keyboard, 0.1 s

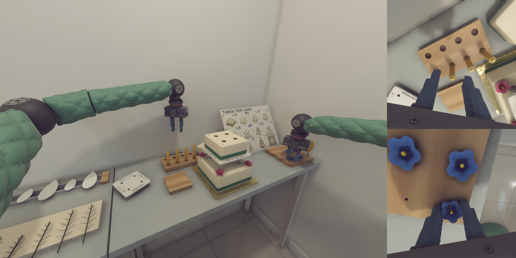R 540 429 682, 0 100 0, 70 0 -71, 28. L -87 266 707, 0 100 0, 97 0 -26, 34. Base. Head 4 20. Camera 467, 0 35 94, 100 0 0

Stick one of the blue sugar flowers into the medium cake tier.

R> a1 r15 x3
